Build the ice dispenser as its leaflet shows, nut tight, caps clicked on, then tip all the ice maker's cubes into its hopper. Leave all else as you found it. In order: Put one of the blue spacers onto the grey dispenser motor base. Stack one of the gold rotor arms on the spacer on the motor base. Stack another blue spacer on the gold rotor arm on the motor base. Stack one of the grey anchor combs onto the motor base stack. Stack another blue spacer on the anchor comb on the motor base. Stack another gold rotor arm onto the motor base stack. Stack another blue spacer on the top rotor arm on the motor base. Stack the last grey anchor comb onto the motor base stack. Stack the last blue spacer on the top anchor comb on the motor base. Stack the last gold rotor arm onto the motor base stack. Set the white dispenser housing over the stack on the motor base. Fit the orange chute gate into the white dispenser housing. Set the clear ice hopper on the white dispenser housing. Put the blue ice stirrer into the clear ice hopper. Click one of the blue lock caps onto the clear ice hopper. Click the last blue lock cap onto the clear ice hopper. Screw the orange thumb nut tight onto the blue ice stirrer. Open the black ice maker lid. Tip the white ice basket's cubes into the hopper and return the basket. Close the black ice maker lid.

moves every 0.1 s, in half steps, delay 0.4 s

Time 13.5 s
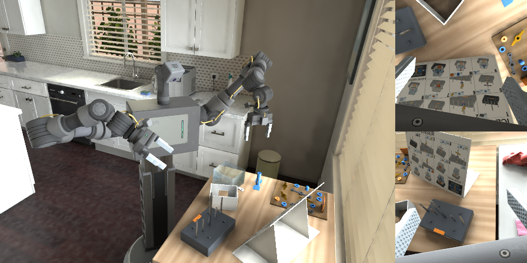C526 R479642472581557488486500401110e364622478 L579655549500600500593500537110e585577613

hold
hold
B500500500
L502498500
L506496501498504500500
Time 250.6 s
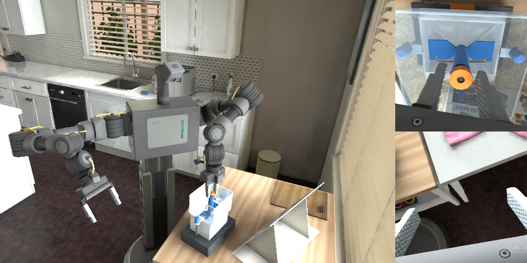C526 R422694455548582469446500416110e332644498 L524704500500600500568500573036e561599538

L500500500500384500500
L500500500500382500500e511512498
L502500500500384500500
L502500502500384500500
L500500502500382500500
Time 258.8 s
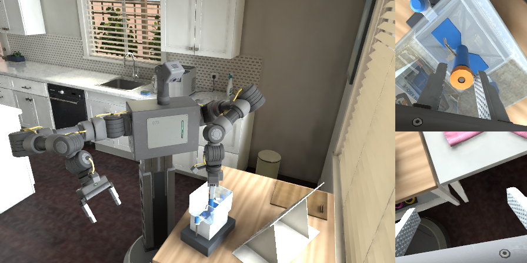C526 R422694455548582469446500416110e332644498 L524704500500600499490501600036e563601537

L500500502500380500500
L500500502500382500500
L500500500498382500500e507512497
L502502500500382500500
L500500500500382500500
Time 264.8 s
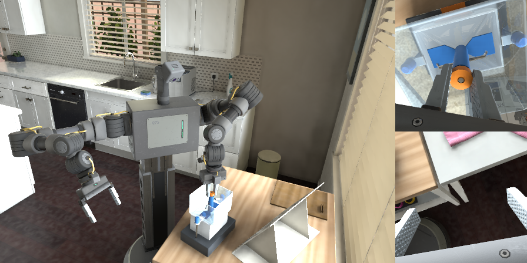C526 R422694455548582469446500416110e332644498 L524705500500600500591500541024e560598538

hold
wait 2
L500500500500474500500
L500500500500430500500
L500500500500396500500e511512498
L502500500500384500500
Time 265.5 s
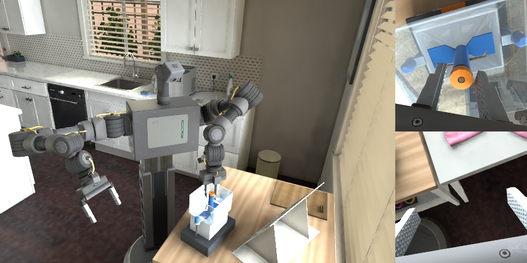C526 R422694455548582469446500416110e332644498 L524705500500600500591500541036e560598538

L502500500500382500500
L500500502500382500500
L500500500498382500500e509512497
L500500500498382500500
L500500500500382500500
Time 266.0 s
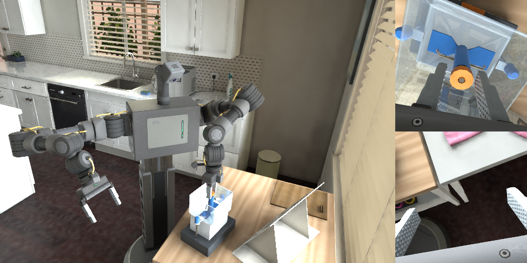C526 R422694455548582469446500416110e332644498 L524705500500600500541500591036e562600537

L500500502500382500500
L502500500500380500500e509514495
L502500500500382500500
L500500500500382500500
L500500502500382500500
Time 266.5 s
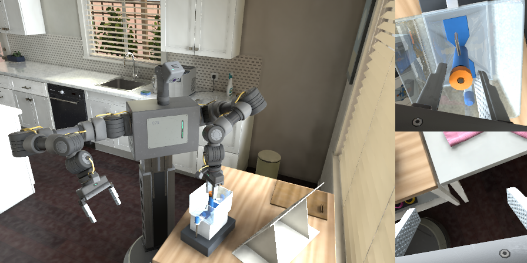C526 R422694455548582469446500416110e332644498 L524705500500600500442500581036e565604536

L500500502500380500500e509514497
L500500500500382500500
L500500500500382500500
L500500500500382500500
L500500500500380498500e505516495
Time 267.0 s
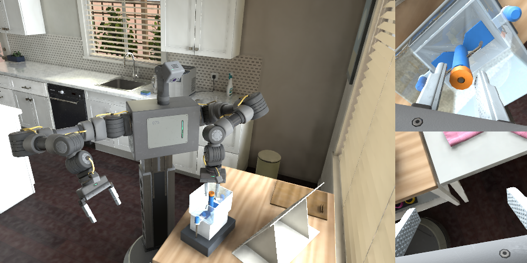C526 R422694455548582469446500416110e332644498 L524705500500600500400500492036e568609535

L500500500500382498500
L500500500498382500500e504510499
L500500502498382500500e502496502
L500500502500380500500e498492502
L500498500500380500500
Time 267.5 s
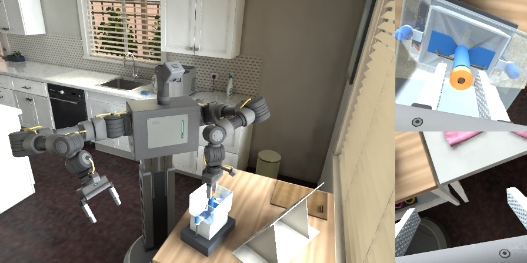C526 R422694455548582469446500416110e332644498 L524705500500600501467501406036e570614534

L500500500500382500500e504508499
L500500500500382500500e500496502
L500500500500382500500e497490504
L500500500500382500500
L500500502500408500500
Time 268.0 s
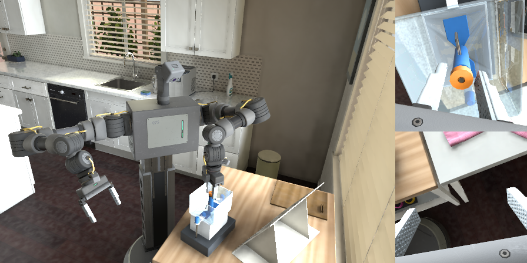C526 R422694455548582469446500416110e332644498 L524705500500600500565500424036e571615534

L502500500500450500500
L502500500
hold
L500500502500500500476
hold
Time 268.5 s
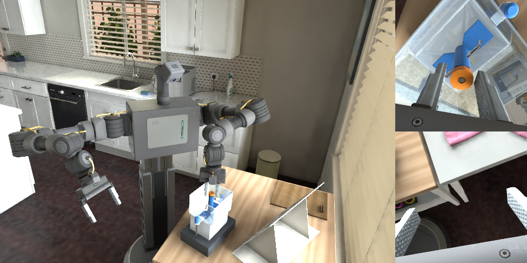C526 R422694455548582469446500416110e332644498 L524705500500600500600500495036e571615534

L500500500
hold
hold
hold
L500500500500526500500
L500500500500570500500e497488504
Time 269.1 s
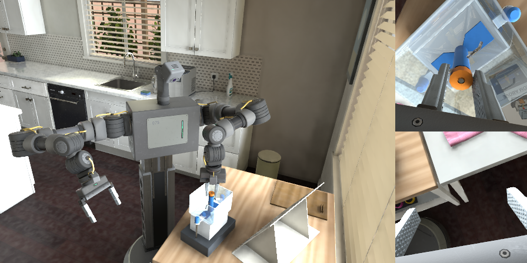C526 R422694455548582469446500416110e332644498 L524705500500600500600500498026e571615534

L500500500500604500500
L500500500500616500500e493482505
L500500500500618500500
L500500500500618500500
L500500500502618500500e489482502
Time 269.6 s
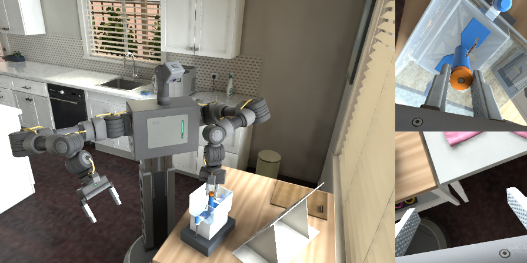C526 R422694455548582469446500416110e332644498 L524705500500600500595500467026e571614534

L500500500502620500500
L500500500502620500500
L500500500502618500500e487482504
L500500500502618500500
L500500502502618498500
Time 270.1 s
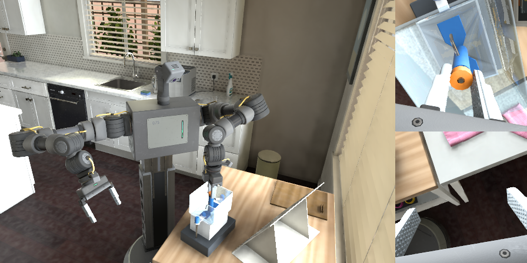C526 R422694455548582469446500416110e332644498 L524705500500600500520500402026e569610535

L500500502502618498500e486482502
L500500502502618498500
L500500502502618498500
L500500502500618498500e483480503
L500500502500620498500
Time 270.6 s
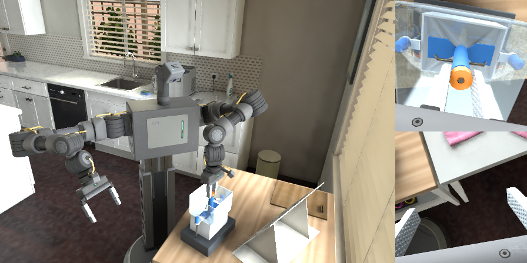C526 R422694455548582469446500416110e332644498 L524705500500600500426500433026e566606536

L500500502500618498500
L500500500500618498500e479482503
L500500500500618498500
L500500500500618498500e494498499
L502500500498620498500
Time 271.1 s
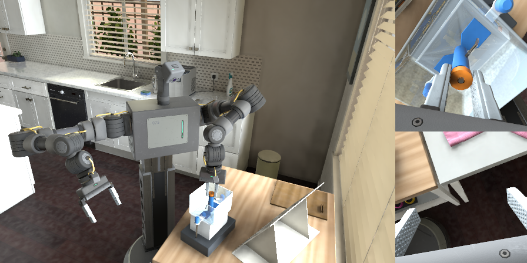C526 R422694455548582469446500416110e332644498 L524705500500600500408500540026e563601537

L502500500498620498500
L500500500498618500500e502502498
L500500500498618500500
L500500500500618500500
L500500500500618500500
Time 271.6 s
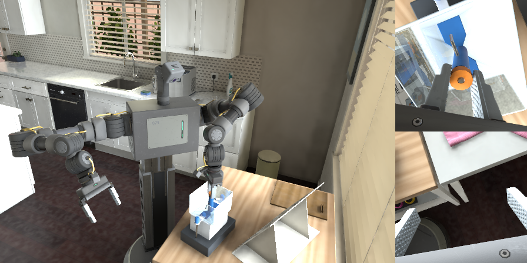C526 R422694455548582469446500416110e332644498 L524705500500600500478500598026e561600537

L500500500500616500500
L500500500500592500500
L500500500500550500500
hold
hold
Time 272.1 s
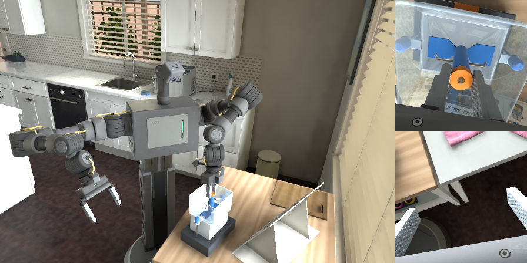C526 R422694455548582469446500416110e332644498 L524705500500600500579500561026e559598538

hold
L500500500500500500510
hold
hold
hold
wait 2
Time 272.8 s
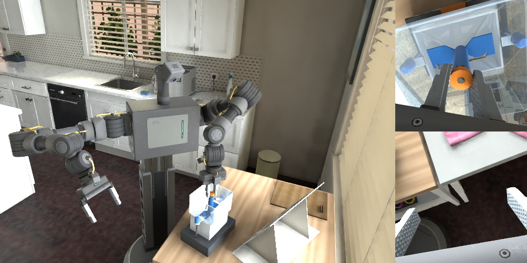C526 R422694455548582469446500416110e332644498 L524705500500600500591500542026e558597538

L500500500500476500500
L500500500500434500500
L502500500498400500500e513510498
L502500500498388500500
L500500500500388500500
L500500500500386500500
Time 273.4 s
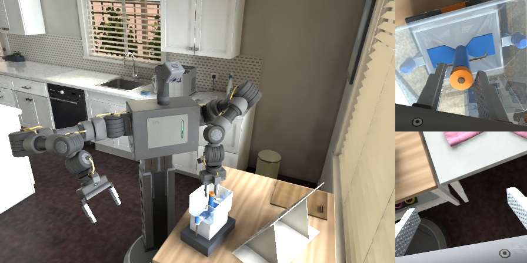C526 R422694455548582469446500416110e332644498 L524705500500600500589500546036e559597538

L500500500500386500500e511514498
L500500500498386500500
L500500502500386500500
L500500502500388500500
L502500500500386500500e511512498
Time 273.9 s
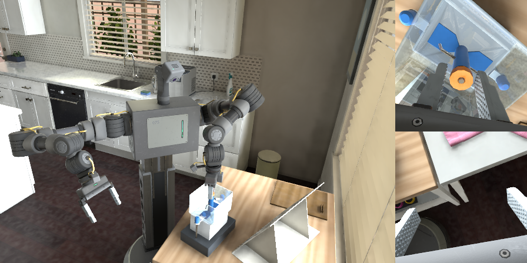C526 R422694455548582469446500416110e332644498 L524705500501600500506500600036e563602537

L502500500498386500500
L500500500498386500500
L500500502500386500500
L500500500500386500500e507514495
L500500500500388500500
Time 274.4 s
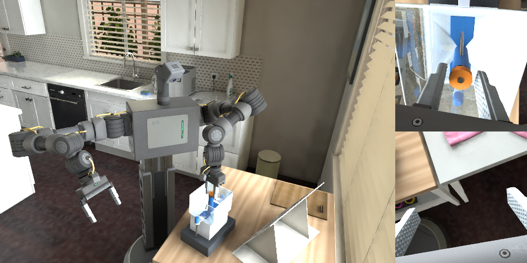C526 R422694455548582469446500416110e332644498 L524705500501600500426500567036e565605536

L500500500500388500500
L500500502500386500500
L500500502500386500500e507512497
L500500500500386500500
L500500500500388500500
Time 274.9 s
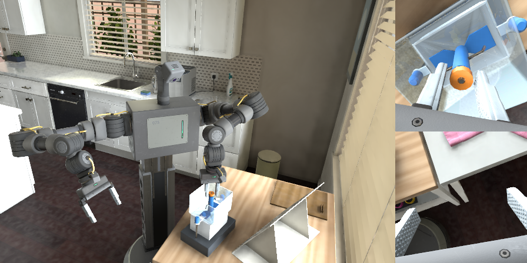C526 R422694455548582469446500416110e332644498 L524705500500600500406501465036e568610535

L500500500500388500500
L500500500500386500500e504512499
L500500500500386500500e500500500
L500500500500386500500e496492501
L500498500500386500500
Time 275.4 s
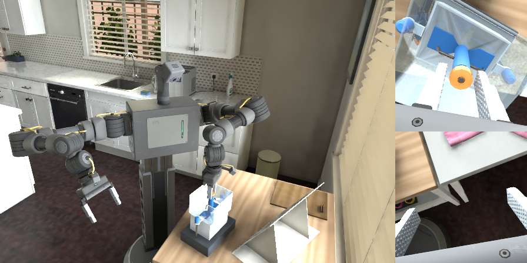C526 R422694455548582469446500416110e332644498 L524705500500600501469501405036e570613534

L500500502500410500500
L500500500500452500500
hold
L502500500
L500500502500500500476
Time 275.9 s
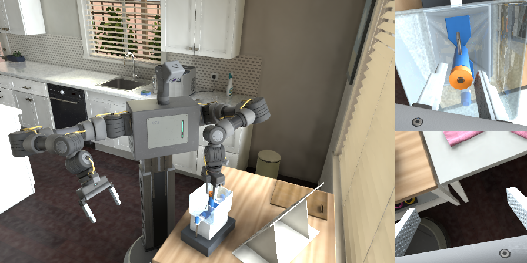C526 R422694455548582469446500416110e332644498 L524705500500600500563500422036e571614534

hold
L500500500
hold
hold
hold
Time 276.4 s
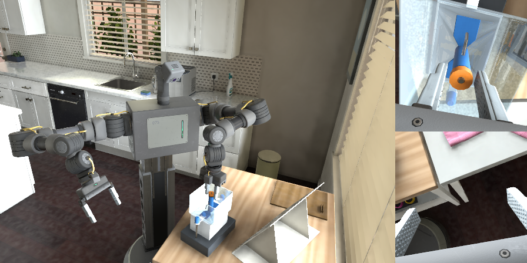C526 R422694455548582469446500416110e332644498 L524705500500600500578500437036e571615534

L500500500500524500500e496492501
L500500500500564500500
L500500500500596500500
L500500500500606500500e489482502
L500500500500606500500
L500500500500608500500
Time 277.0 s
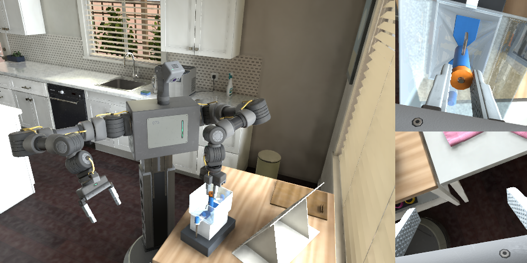C526 R422694455548582469446500416110e332644498 L524705500500600500570500429024e571614534

L500500500500608500500
L500500500500610500500e487482504
L500500500500610500500
L500500500500610500500
L500500500500608500500
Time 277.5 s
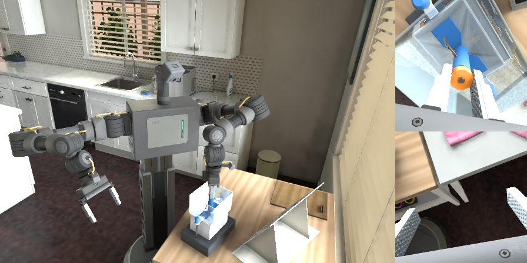C526 R422694455548582469446500416110e332644498 L524705500500600500486500401024e569611535

L500500500500608500500e487482502
L500500500500608500500
L500500500500608500500
L500500500500610500500
L500500500500608500500e485482504
